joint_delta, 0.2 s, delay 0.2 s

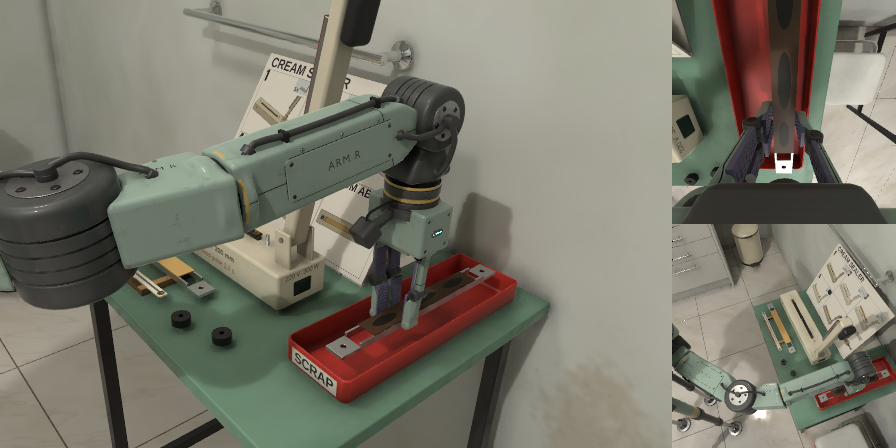R joints 83 95 -83 56 90 -98 -2, 607 -544 68, 0 0 -100, -42 -91 0, 27. Torso joints 530. Base. Camera 11 -690 477, 83 33 -44, 39 -92 5

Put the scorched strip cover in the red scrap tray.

R505489477515506526509474 B500500500
